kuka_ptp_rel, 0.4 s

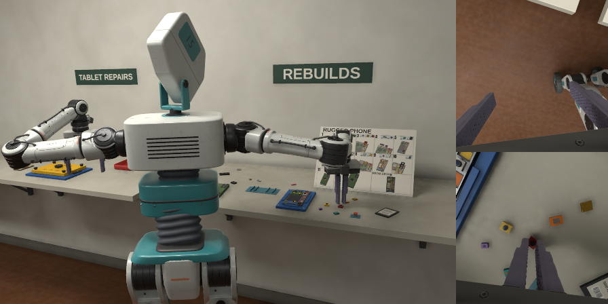R joints 100 123 -102 103 -96 87 -18, 178 -629 31, 0 0 -100, -2 -100 0, 13. L joints 135 98 -108 130 103 -114 35, 269 410 179, 0 0 -100, 0 -100 0, 128. Torso joints 390. Base. Camera -1296 -157 616, 97 -2 -24, -2 -100 -4

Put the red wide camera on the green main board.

R: PTP_REL {A1 -0.29, A2 -0.22, A3 -2.04, A4 -0.31, A5 -0.31, A6 -2.26, A7 0.11}
L: PTP_REL {A1 -0.01, A2 -0.05, A3 -0.01, A4 0.00, A5 0.02, A6 0.02, A7 0.04}
